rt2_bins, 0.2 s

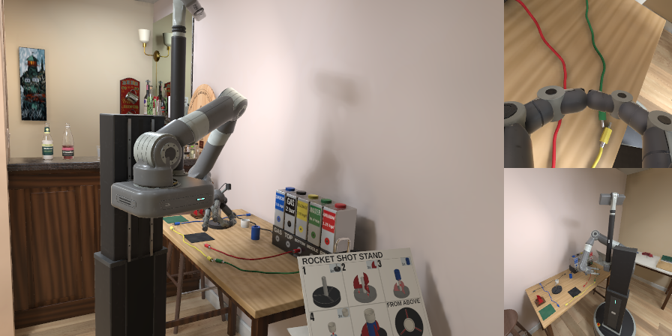R -9 394 142, 75 0 -66, 18 -96 20, 0, tips 0 -12 158, 30 123 158, 0 7 160, -30 124 158. Base. Camera 1119 -687 622, -68 72 -15, 72 69 5

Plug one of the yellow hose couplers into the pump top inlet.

0 125 123 126 129 135 120 250 128 121 129 128 130 126 128 137 129 128 129 127 128 128 128
